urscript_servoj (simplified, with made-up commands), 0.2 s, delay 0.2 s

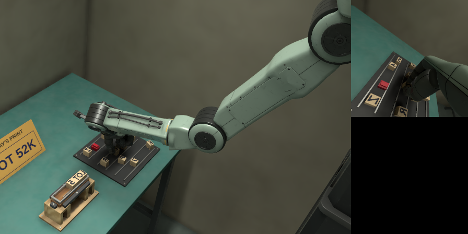R joints -15 21 57 -35 -89 109, 590 11 38, 0 0 -100, 0 -100 0, 2, tips 20 42 148, 21 72 150, 8 52 83, -13 48 74. Torso joints 735. Camera -24 809 1038, 36 -69 -63, -80 -58 18
servoj([-0.2666, 0.3719, 0.9900, -0.6195, -1.5591, 1.9046])
rq_move(252)
set_thumb([0.020, 0.042, 0.148])
set_index([0.021, 0.072, 0.150])
set_middle([0.008, 0.052, 0.083])
set_ring([-0.013, 0.048, 0.074])
set_torso([0.735])

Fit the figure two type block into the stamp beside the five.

servoj([-0.2587, 0.2377, 1.2042, -0.6513, -1.4239, 1.5844])
rq_move(255)
set_thumb([0.021, 0.057, 0.143])
set_index([0.024, 0.056, 0.145])
set_middle([0.008, 0.052, 0.078])
set_ring([-0.013, 0.050, 0.070])
